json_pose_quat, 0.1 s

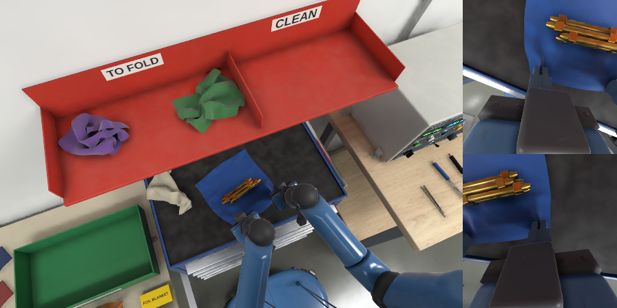R 478 -84 24, 39 11 -91, 27 -96 0, 4. L 434 74 26, 39 12 -91, 28 -96 0, 4. Base. Camera 238 157 991, 42 -14 -90, -37 -93 -2
{"right": {"position": [0.478, -0.084, 0.024], "rotation": [0.029, -0.969, -0.134, -0.205], "gripper": 0.004}, "left": {"position": [0.434, 0.074, 0.026], "rotation": [0.032, -0.968, -0.138, -0.208], "gripper": 0.004}, "base": [0.000, 0.000, 0.000]}

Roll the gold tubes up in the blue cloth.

{"right": {"position": [0.483, -0.084, 0.038], "rotation": [0.029, -0.969, -0.138, -0.205], "gripper": 0.002}, "left": {"position": [0.438, 0.076, 0.040], "rotation": [0.029, -0.970, -0.134, -0.203]}}
